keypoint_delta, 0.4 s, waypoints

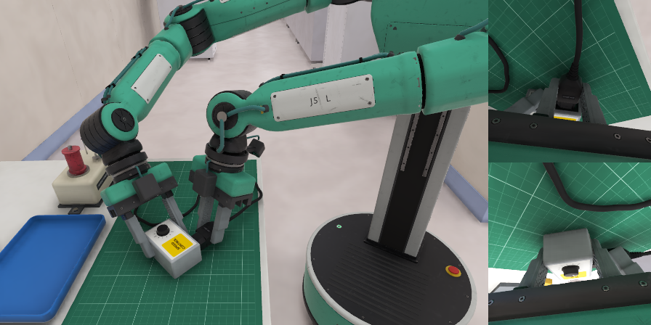R -147 397 394, 40 82 -41, 71 0 70, 56. L -71 391 409, -25 94 -23, 68 0 -73, 30. Camera 418, -2 53 85, 100 3 0

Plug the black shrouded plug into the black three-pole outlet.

R502501499512501511495500500 L503500501492499506505499491
